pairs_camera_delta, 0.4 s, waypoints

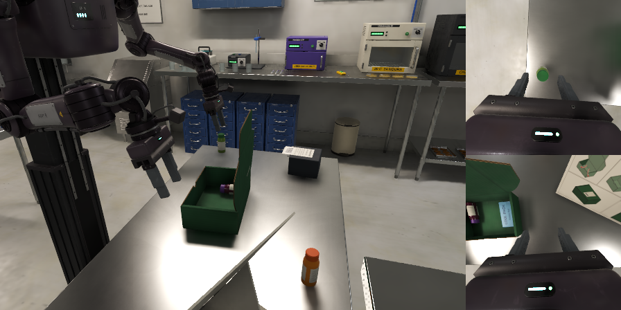R -141 65 651, 31 88 34, -19 41 -89, 60. L -54 -127 1269, 26 90 34, -27 41 -87, 60. Base. Camera 544, -1 -91 -42

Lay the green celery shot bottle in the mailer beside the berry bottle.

R: position x=+0 y=+0 z=+0 rotation rx=+0.1 ry=+0.0 rz=+0.0 | L: position x=-1 y=+39 z=+16 rotation rx=-0.1 ry=+0.0 rz=-0.1 grip=-16 | base forward=+0 left=+0 turn_left=+0.0
